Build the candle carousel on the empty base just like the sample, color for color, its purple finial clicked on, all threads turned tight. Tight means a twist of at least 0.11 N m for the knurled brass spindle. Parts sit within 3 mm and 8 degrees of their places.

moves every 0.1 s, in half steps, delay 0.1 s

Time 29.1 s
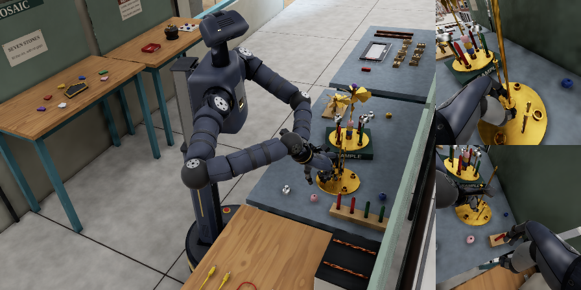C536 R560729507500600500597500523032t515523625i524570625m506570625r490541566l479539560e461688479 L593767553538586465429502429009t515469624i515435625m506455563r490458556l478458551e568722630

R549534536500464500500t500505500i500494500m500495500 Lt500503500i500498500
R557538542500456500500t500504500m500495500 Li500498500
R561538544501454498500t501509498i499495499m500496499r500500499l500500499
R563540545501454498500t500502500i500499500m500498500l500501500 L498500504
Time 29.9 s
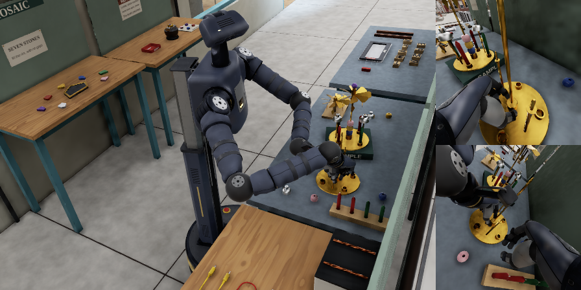C536 R584745524500600501566500575011t515534625i524560626m506560625r490540566l479539560e495711486 L592768554537586465429501429015t515474624i515432625m506457566r490458559l478459553e569722631

R560542546501456498500 L491500509m500499504r500500504l500500503
R557542547498456499500 L491500509498500499500m500500502r500499503l500500502
R553540547498460499500 L494500508497500501500m500500502r500500502
R541540539498470499500 L496498505m500500502r500500502l501500501
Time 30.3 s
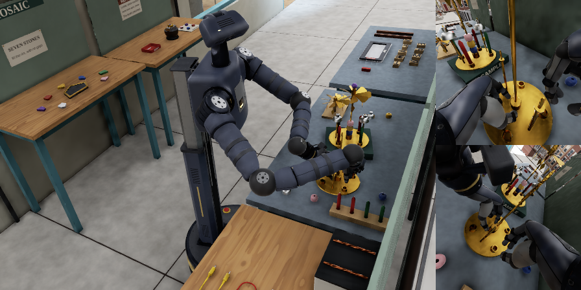C536 R597754534500600501537499593012t515534625i524560626m506560625r490540566l478539560e515716497 L590768556537586464429501429017t515475624i515430625m506457572r490459564l478460557e569723633

R527540526496482498500 Ll501500501
R512544512498492499500 Lr500500501
R504546502 Ll500501501
R500540500501500498500 L500500500
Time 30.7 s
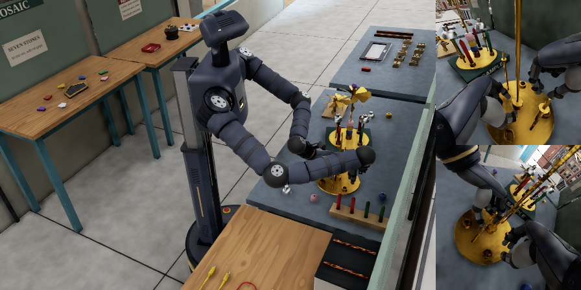C536 R603763540499600500522500597012t515534625i524560626m506560625r490540566l478539560e524718506 L590767557536586464429500429017t515475624i515430625m506457574r490460566l479460559e569723634

R500528500
R500512500
hold
hold
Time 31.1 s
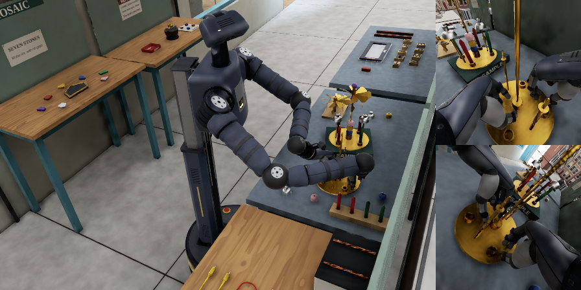C536 R604770540500600500522500598012t515534625i524560626m506560625r490540566l478539560e524721507 L590768557536586464429500429017t515475624i515430625m506457574r490460566l479461559e569723634

hold
R499506502
R499512502
R500512500
R500516500
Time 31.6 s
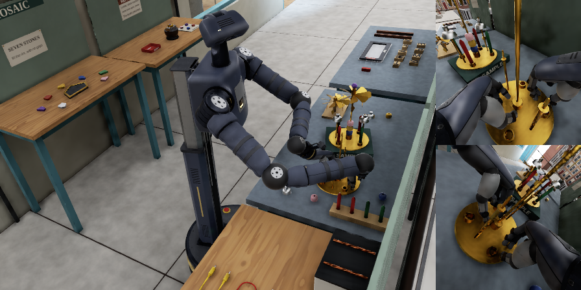C536 R604770540500600500522500597012t515534625i524560626m506560625r490540566l478539560e524721507 L590767557536586464429500429017t515475624i515430625m506457574r490460566l479461559e569723634

R500520500t499499500
hold
hold
R498522499t499499500 Lt500496500i500505500
R498524499
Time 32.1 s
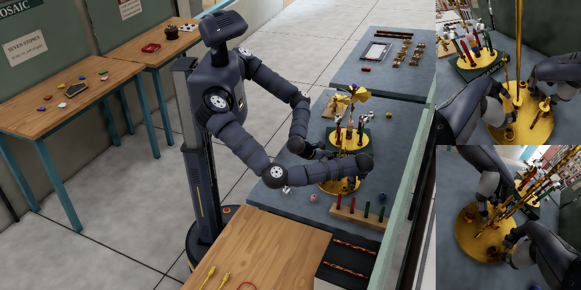C536 R604770540501600500522500597012t516534624i524560626m506560625r490540566l478539560e524721507 L589767557536586464429500429017t515475624i515430625m506457574r490460566l479461559e569723634

Li500505500
Rt499499500i500501500 Lt500501500i500501500
Lt500496499i500505499m500499499r500500499
Lt500498500i500502500m500499500r499500500
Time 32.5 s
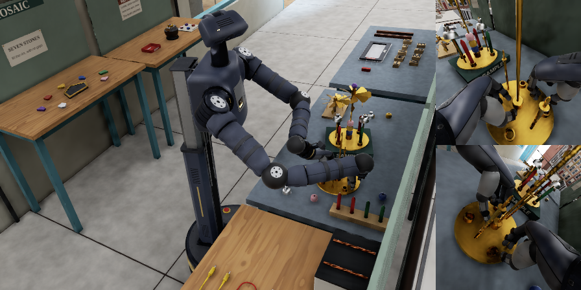C536 R604770540501600500522499597012t515533624i524560625m506560625r490540566l478539560e524721507 L589767557536586464429500429011t515472624i515435625m506457574r490460566l479461559e569724634

Lt500497500i500504499r500500499
Lt501492498i502510497m500500498r500500498l500499498
Rt500504499i500498499m500498499r500500499l501500499 L502500496t500499500i500501500m500500501r500500501l501500500
R499524497t500508498i499496499m500496498r500500497l501500497 L499500493t500496499i500504499m500500499r500500499l501500499
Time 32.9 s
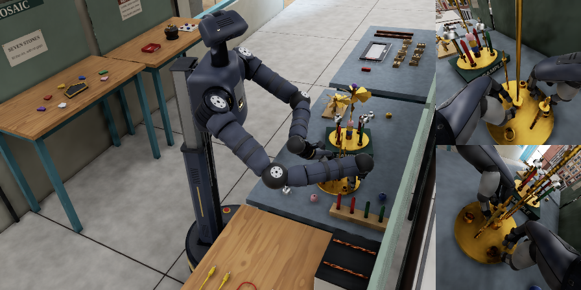C536 R604770540501600500522500597012t515533624i524560625m506560625r490540566l478539560e524721507 L589767557536586464429500429001t516466623i516443623m506456573r490460565l478461558e569724634

Rt501511497i499495499m500495498 L498502490t499504502i499493502m500500502r500500501l500500501
Rt501512496i499494498m500496498r500500497l501500497 L497504488i499494501m500500501l500500501
Rt501508497r500500497l501500497 L500502487i499494501r500500501
R498522490497500501500t499491503i501504502m500505502r500500502l500500502 L508502488t500501500i499496501
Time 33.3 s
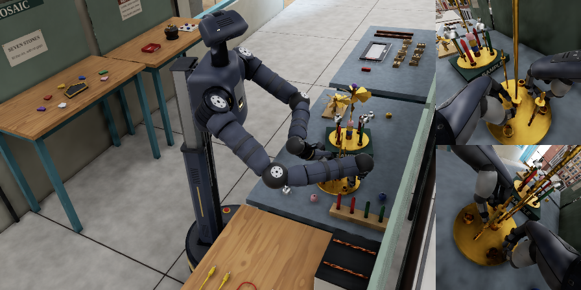C536 R604771542501600501522499598000t516544621i523556623m506555623r491540563l479539557e524721508 L588767555536586464429500429008t515469625i515436625m506456574r490460566l479461559e568724632

R498522490i501506503r500500502l500500502 L513502486
R498524490i501507503 L516502485
Rt499492502r499500502l500500502 L515504483i500503500
Rt499491502i501508502m501502501 L516504481i501506499
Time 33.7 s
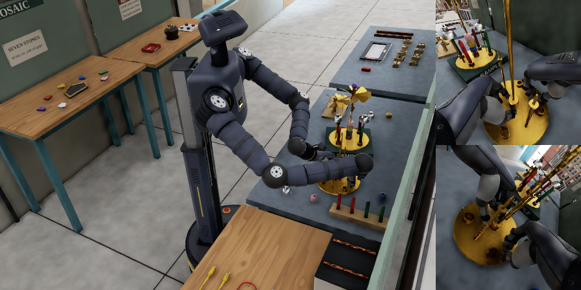C536 R604771541501600501522499598003t516539622i523556624m506559624r491540564l479539558e524721508 L590767554537586464430500429012t515469624i514430627m506456574r490460566l479461560e568723631

R499528493t499490503i502509503 L514502480i501508498
Rt499490503m501503501 L511504481i502511498
Rt498488503i502510503 L509504480i502512498
R497528492t498487503m500503502 L509502480i502513497
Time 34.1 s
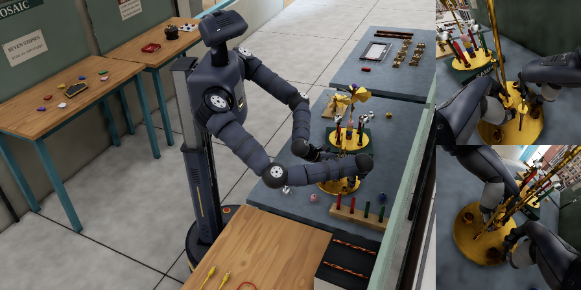C536 R604771541501600501522499598004t516539623i523557624m507559624r490540566l479539560e524721508 L592767552537586464430500429012t515469624i514429627m506456574r490460566l479461560e567722629

Rt498486504i501511503 L515502492i501513497
Rt497485504i501512503m500503502 L524502514i501512497e516492518
Rt497484503 L524502524i501509498
Ri502511503m500502501 L511502519i500503500
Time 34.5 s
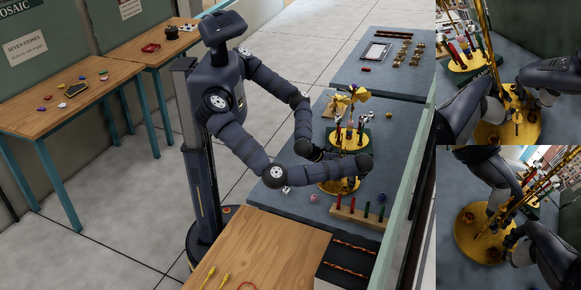C536 R604770541502600501522499598008t516538624i523560625m507561626r490540566l479539560e524721508 L596767552537586464429500429006t515470624i516443624m506456574r490460566l479461560e568721629

R500528496t497484503 L499504513i499495502
Rt497485502 L495504511i499493502
Rt496485502m499501501 L494504513t496495499i499494501
L493504514
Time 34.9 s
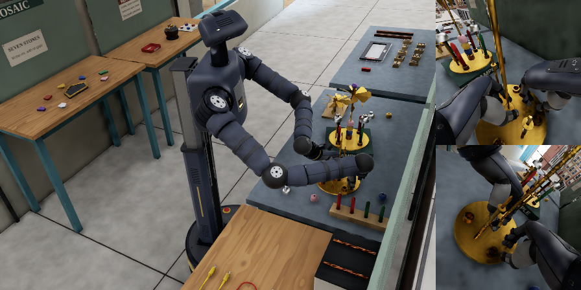C536 R604770541501600501522499598013t516534625i524560626m507562626r490540566l479539560e524721508 L595767554536586463429500429011t519474625i516440625m506456574r490460566l479461560e569722632

R499528497 L495504515t495491498
Rt496489502m500499500 L497504516t495489497
R499528497t496492501i501509501 L499504517t496488497
Rt496494501m500499499 L499504515t498488497
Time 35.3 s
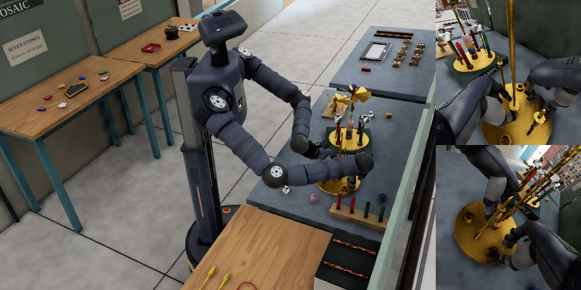C536 R604770541501600500522500597020t515527626i524562627m506562626r490540566l479539560e524721508 L592767557536586463429500429013t514474625i515437625m506456574r490460566l479461560e570723634

R499528497t497497500i501507500 L492504503t500489498
Rt497499500i501505500 L481504480
R498528495t498501500i501503501 L480504468t502500500
R497526496t498503500i501501501 L496504476t502505501
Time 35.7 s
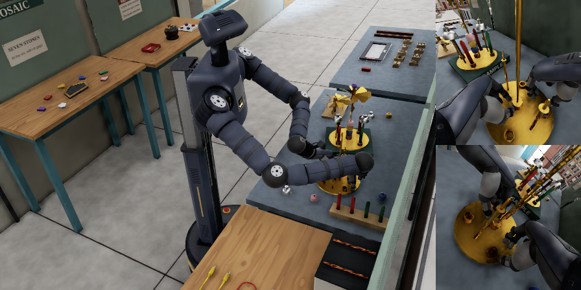C536 R604770541501600499522501597024t514525626i524566626m506561625r490540566l479539560e524721508 L589767556536586463429500429002t512463623i515437625m506456574r490460566l479461560e569724634

R497526496t498504500i500499501 L509502485t502506502
Rt498506499i500498500 L516502485
Rt498508499i500498500 L517504482i501505499
Rt498510498i500497499 L517504479i501507499e501490489
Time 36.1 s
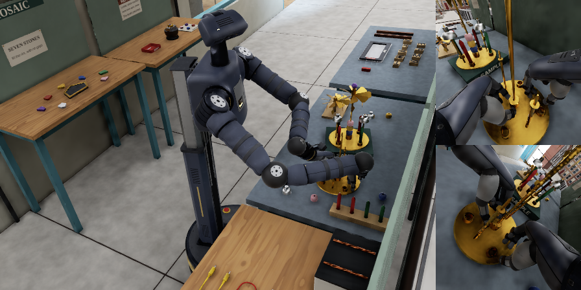C536 R604770541501600499522500597023t514525626i524565627m506561625r490540566l479539560e524721508 L590767554537586464430500428010t515469625i514431626m506456574r490460566l479461560e567723631

Rt499511498i500496499 L512502479i501510499e501488487
Rt499512497i500494498 L510502478i502512498
Rt499513497i499493498 L509504480i502514497
Rt499514497i499493499 L509504482i502515497
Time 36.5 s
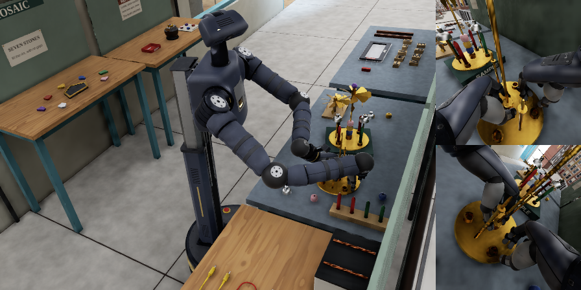C536 R604770540501600499523501597019t514528625i524562626m506561625r490540566l479539560e524721507 L593767551537586464430500429011t515469625i514430627m506456574r490460566l479461560e567721629

Rt499512497i499499500 L512502493i502515496
Rt499512497 L524502514i502514496
R501524507504498502500t500512497i500502500 L525502527
L513500524
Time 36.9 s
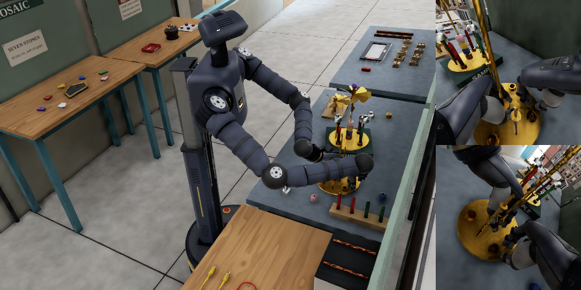C536 R603770539501600499523501597013t514532625i523559625m506561625r490540566l479539560e524721507 L596767552537586464429500429004t515469625i517444623m506456574r490460566l479461560e568721629

R500524509m501499500 L499502513i499495502
Rt500512497 L494504513t499497499i499492503
R500522509 L493504514t497496498i498492502
Rt500512497 L494502517t496494498i499495501
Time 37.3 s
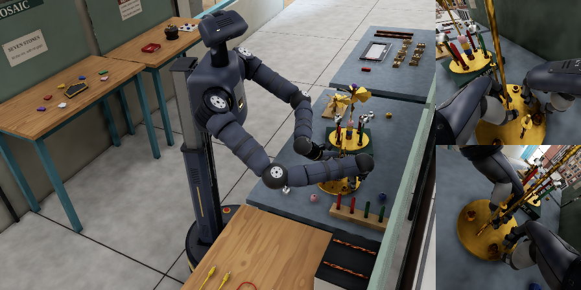C536 R603770539501600499522501597014t514532625i524561625m507560625r490540566l479539560e524720507 L595767554537586463429500429011t518474626i516440625m506456574r490460566l479461560e569722632

L496502514
Rt501513496 Lt495490497i500499500
R500522509 Lt496488497
Lt497488497
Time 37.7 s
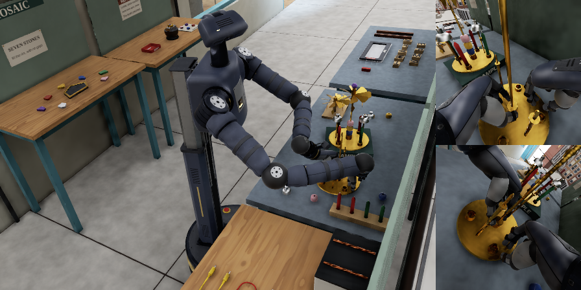C536 R604770539501600499522501598014t514532625i524560625m507560625r490540566l479539560e524720507 L593767555536586463429500429014t515476625i515437625m506456574r490460566l479461560e570723634

Rt501514496 Lt498487497
Rm500502501 L507504508t499486497
R498520499t500495502i501505503m500505502 L506504505t500485497
R498522499t500490503i501506503m500506502 Lt500484497
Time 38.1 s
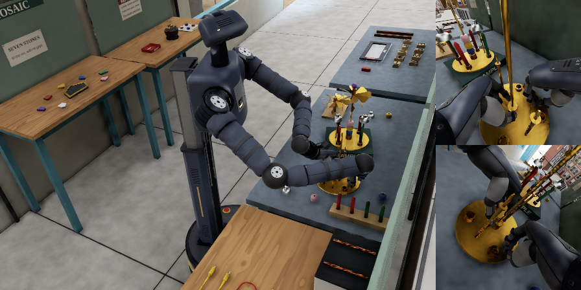C536 R604771540501600500522500598000t515544621i523556623m506556624r490540566l479539560e524721508 L593767556536586463429499430014t513475625i515437625m506456574r490460566l479461560e569723634

Rt500490503i501507503m500506502 Lt501484496
Rt500491502i502509503m500505502 L508506511t502489498i500501500
R499526497t500489503i502510503m500505502 L507506514t502490498i500505499m500500499r500500499l500500499
Rt500488503i502511503 L503506517t502487497i501509498m500500497r500500497l501500497
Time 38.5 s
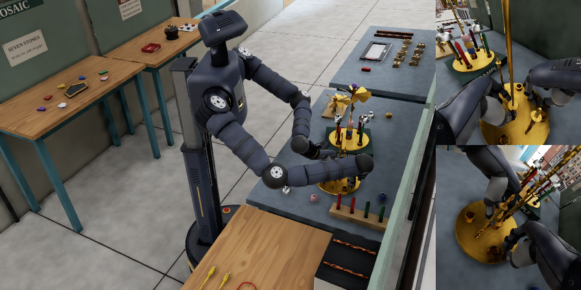C536 R604771541501600501522499598002t515540622i523555624m506559624r490540566l479539560e524721508 L593767556536586463429499430012t513473625i515437625m506456574r490460566l479461560e569723634

Rt500487504i502512504m500506503 L503506517t502488497i501507498
Rt500485504i502514504 L496504505t502497500i499495501m500500501r500500501l500500501
Rt500484504i503515504 L484504483t503499500e492496479
Rt500483503i503515503 L482504472t503501501
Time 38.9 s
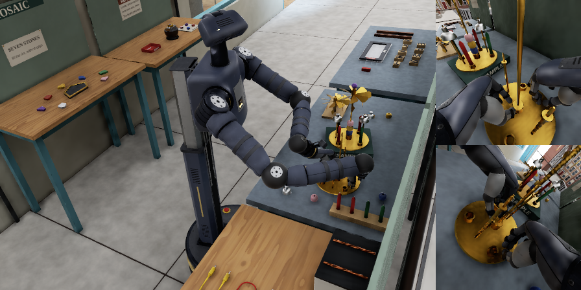C536 R604770541501600501522499598004t515539623i523556625m506560625r490540566l479539560e524721508 L591767558536586463429500429005t514468624i516441625m506456573r490460565l479461558e570724635

Rt499484503i503515503 L497502479t501501500r500500501
Rt499484503i502515503 L508502484
Rt500485503 L514504484t499501500
R497528496t500486503m501504502 L516504481i501505499
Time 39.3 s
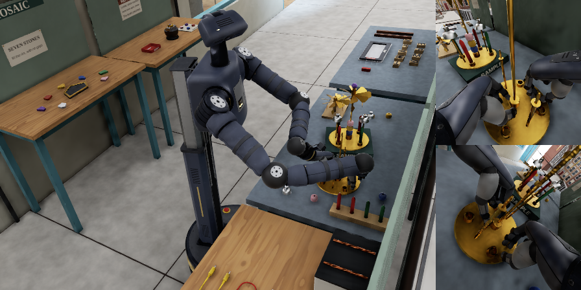C536 R604770541501600500522499598013t514533624i524561626m506562626r490540566l479539560e524721508 L589767555537586464430500429010t516469624i514432626m507456574r490460566l478461559e568723631

Rt501488502 L516504481i501508499
L514504480i502510498
Rt502491501i501508501m500502500 L511504481i502512498
Rt502494501i501507501m500501500 L509504480i502513498
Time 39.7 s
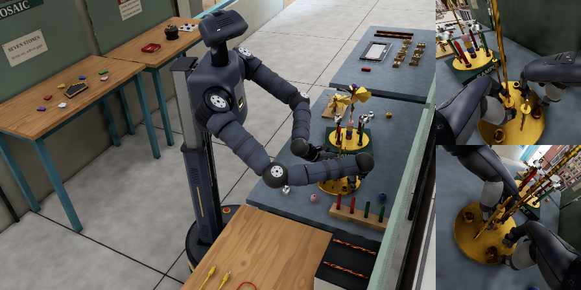C536 R604770541501600500522500598021t513528625i524564627m507563627r490540566l479539560e525721508 L592767552537586464430500429012t515470624i515430626m507456574r490460566l478461559e568722629

Rt503496501i501506501 L507502481i502513497
R497528496t503498501i501504501m500499500 L512502493i501513497
Rt503499501i500503501m500498500 L524502511
Rt503500500i500502500 L525502523
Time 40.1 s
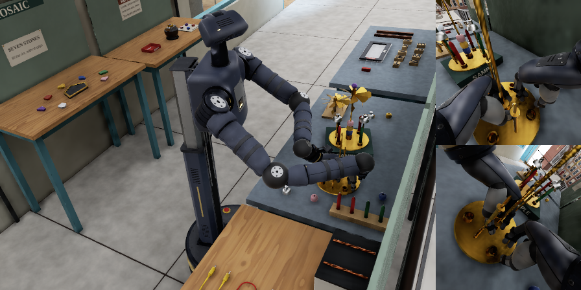C536 R604770540501600500522500598022t514527626i525565627m507563626r490540566l479539560e525721508 L595767551537586464429500429007t515470624i516440625m507456574r490460566l478461559e567721628

Rt504500500i500501500m500498499 L510502520
R496528498t504502500i500499500 L499502513i499495501
Rt504503500i500498500m500499499 L494504513t498496499i499492502
Rt504504500i499497500 L491504514t496495499
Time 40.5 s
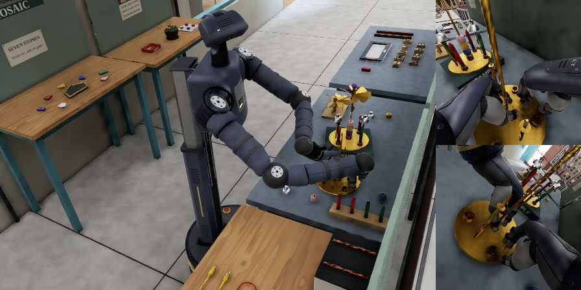C536 R604770540501600500522500598021t514528625i525566627m507561626r490540566l479539560e525721508 L596767554536586463429500429010t518474625i516442624m507456574r490460566l478461559e569722632

R496528500t504505499i499496499 L491504514t495494499
Rt505506499i499495499 L492502516t494491498
Rt505507499i499494499 L496504518t494489497e507498512
Rt505508499i499493499 L499504517t495487497
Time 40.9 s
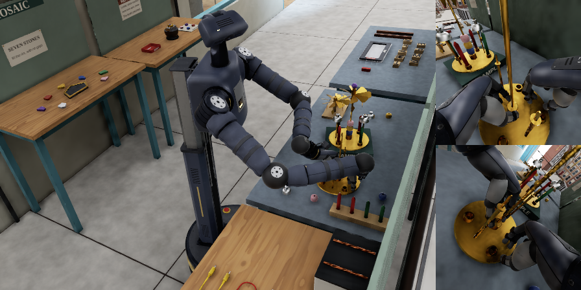C536 R604770540501600500522500598021t514528625i525565627m507561625r490540566l479539560e525721508 L593767556536586463429500430015t516476626i516437625m506456574r490460566l478461559e569723634

Rt506510498i498492498 L499504517t497487497
Rt506511498i498492498 L491504505t500487497
R495528496t506513497i498492497 L480504482t503491498
Rt506512498i501500500 L479504470t503498500
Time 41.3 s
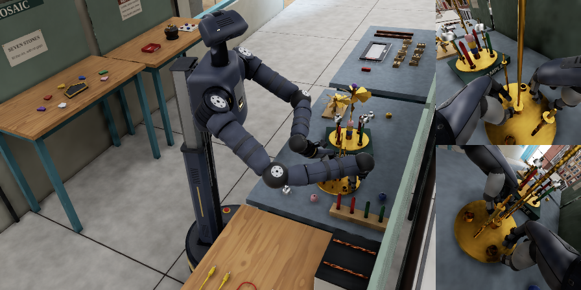C536 R604770540501600499522501598016t514529625i523558625m507561625r490540566l479539560e525721508 L591767558537586463429500429002t511463623i516437625m506456574r490460566l478461559e570723635

Rt506512498i501503501 L495502478t503505502
L509502486t502507502
Rt506511497 L516502485t501506501i501505499
L516502481i501506499
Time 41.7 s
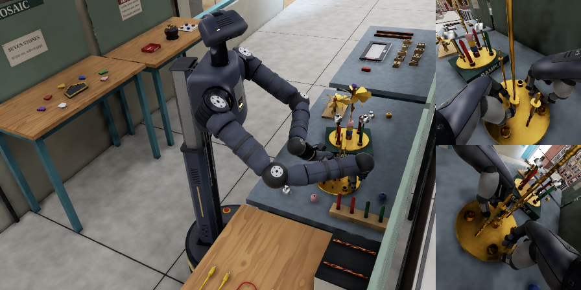C536 R604770540501600498522501598014t514531625i524559625m507561625r490540566l479539560e525721508 L589767555537586464430500429008t515467624i514432626m507456574r490460566l478461559e568723631

Ri500501500 L514504480i501508498
Rt506513497 L511502481i501511498
Ri500501500 L510502483i502513497
L509502482i502514497
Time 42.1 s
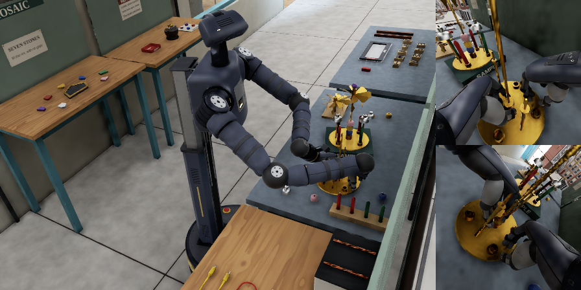C536 R604770539501600499522501598014t514531625i524560625m507561625r490540566l479539560e524721508 L592767552537586464430500429012t515469624i514429626m507456574r490460566l478461559e567722629

Rt507513497 L507502481i502515497
L512502493i502514497
R497524507 L524502516i502512497
Rt507513496 L525500527i501507498e520494527
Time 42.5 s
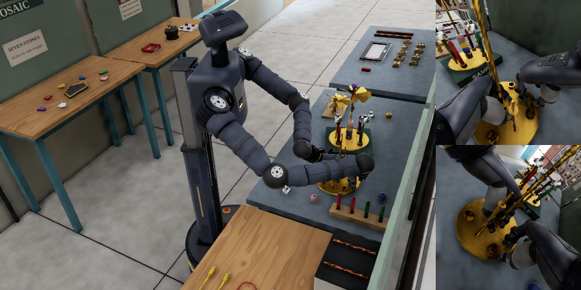C536 R604770539501600499522501598013t515533625i524561625m507561625r490540566l479539560e524720507 L594768550536586464429500429006t515469624i516441624m507456573r490460566l478461559e567722628

L514500522i500502499
L499502515i499494502
Rt501503500m500501501 L493502514i499492502
Rt496492503m500503502 L491502514t497494499i499493502
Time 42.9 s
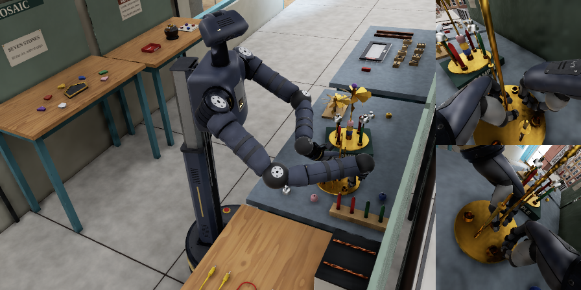C536 R604771541501600500522499598000t521544621i523556624m506558624r490540566l479539560e524721508 L596767554536586463429500429011t519475625i516442624m506456574r490460566l478461559e569721632

R496522498t495491503i501505503 L491502515t495492499i499496501
R496522498t494489502i501506503m500504502 L494502513t494490498
Rt493488502i501507503 Lt494488497
Rt494488502i502509503m500504502 L504504506t495486497
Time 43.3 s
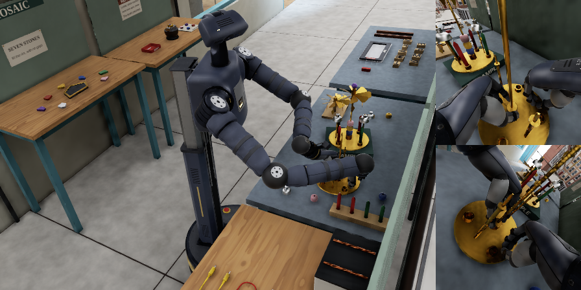C536 R604771541501600501522499598002t518540623i523555624m506559624r490540566l479539560e524721508 L594767556536585463429500429016t516477626i515437625m506456574r490460566l478461559e570722633

Rt494488503i502510503m500504502 Lt496485497
Rt495488503i502511503m500505502 Lt497484496
Lt499484496
Rt495487503i503512503 Lt500484496
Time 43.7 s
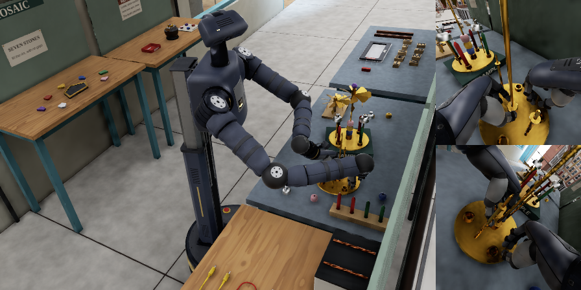C536 R604770541501600501522499598006t515537623i523557625m506560625r490540566l479539560e524721508 L593767555536586463429499430013t512474625i515437625m506456574r490460566l478461559e570722634

Rt496486503i503512503 Lt501483496
Rt496485503i503513503m501504502 Lt502483496
Lt502483496
Rt496484502i502512502 Lt503482495
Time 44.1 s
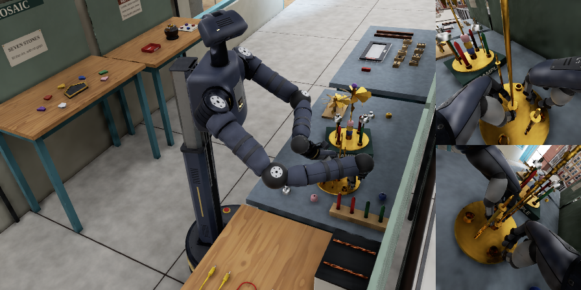C536 R604770541501600501522499598009t515536624i524559625m506561626r490540566l479539560e524721508 L593767555536586463429499430012t512473625i515437625m506456574r490460566l478461559e570722634

Ri502511502 L512506508t503482495
Rt496486502 L507508512t504482495
Rm500502501 L505508518t504481495
Rt497489502 L504506520
